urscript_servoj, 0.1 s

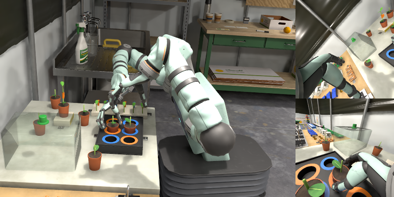R joints 119 67 -85 133 77 -43 112, 451 25 56, -24 56 -79, 92 40 0, 59, tips 13 4 105, 18 76 106, 3 75 105. L joints 158 106 -79 119 154 -128 95, 410 304 277, 0 0 -100, -100 0 0, 81, tips 13 10 103, 18 -89 104, 3 -90 105. Torso joints 86. Base. Camera 496 1231 704, -14 -91 -40, -99 12 7
servoj([2.0788, 1.1752, -1.4833, 2.3207, 1.3452, -0.7449, 1.9522]) # right
rq_move(67) # right
set_thumb([0.013, 0.004, 0.105]) # right
set_index([0.018, 0.076, 0.106]) # right
set_middle([0.003, 0.075, 0.105]) # right
servoj([2.7563, 1.8444, -1.3737, 2.0706, 2.6863, -2.2412, 1.6497]) # left
rq_move(0) # left
set_thumb([0.013, 0.010, 0.103]) # left
set_index([0.018, -0.089, 0.104]) # left
set_middle([0.003, -0.090, 0.105]) # left
set_torso([0.086])
set_base([0.000, 0.000, 0.0000])

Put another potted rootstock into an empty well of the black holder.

servoj([2.1572, 1.1970, -1.4738, 2.2785, 1.5108, -0.7422, 1.8484]) # right
rq_move(52) # right
set_thumb([0.013, 0.001, 0.105]) # right
set_index([0.018, 0.078, 0.106]) # right
set_middle([0.003, 0.077, 0.105]) # right
